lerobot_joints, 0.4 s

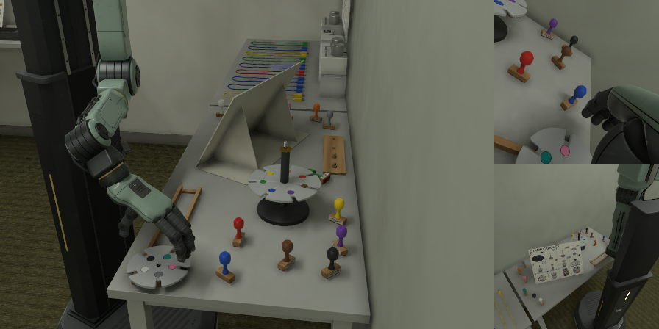R joints 56 -4 97 34 -77 -69, 393 -253 78, 0 -1 -100, 99 16 0, 115, tips 18 -25 140, 27 137 141, 5 139 142, -16 138 137. Torso joints 825. Base. Camera 1007 -879 728, -46 75 -47, 86 52 0
{"j1.pos": 56.2, "j2.pos": -4.2, "j3.pos": 96.6, "j4.pos": 34.0, "j5.pos": -77.3, "j6.pos": -68.9, "grip.pos": 100, "thumb_x.pos": 18.3, "thumb_y.pos": -24.9, "thumb_z.pos": 140.5, "index_x.pos": 26.9, "index_y.pos": 137.3, "index_z.pos": 141.0, "middle_x.pos": 5.1, "middle_y.pos": 138.8, "middle_z.pos": 142.0, "ring_x.pos": -16.1, "ring_y.pos": 138.3, "ring_z.pos": 137.5, "t1.pos": 824.9, "forward.pos": 0.0, "left.pos": 0.0, "turn_left.pos": 0.0}

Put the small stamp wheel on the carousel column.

{"j1.pos": 56.5, "j2.pos": 0.6, "j3.pos": 91.3, "j4.pos": 36.2, "j5.pos": -84.7, "j6.pos": -79.1, "grip.pos": 100, "thumb_x.pos": 20.0, "thumb_y.pos": -27.7, "thumb_z.pos": 138.9, "index_x.pos": 26.8, "index_y.pos": 139.9, "index_z.pos": 139.5, "middle_x.pos": 5.2, "middle_y.pos": 139.9, "middle_z.pos": 141.5, "ring_x.pos": -16.0, "ring_y.pos": 140.5, "ring_z.pos": 136.4, "t1.pos": 824.9, "forward.pos": 0.1, "left.pos": 0.0, "turn_left.pos": 0.0}
